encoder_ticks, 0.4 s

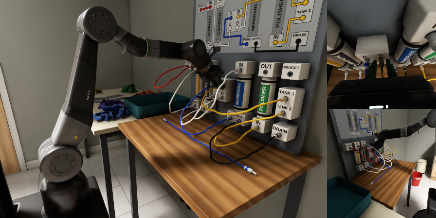R joints -5 28 66 -6 41 8, 739 -19 1025, 71 0 -71, 0 -100 0, 26. Torso joints 273. Base. Camera 90 -628 1171, 48 83 -29, 87 -50 -1
1990,2372,2800,1982,2512,2140,26,273,0,0,2048

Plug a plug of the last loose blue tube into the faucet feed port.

2003,2325,2800,2020,2567,2085,26,274,0,0,2048
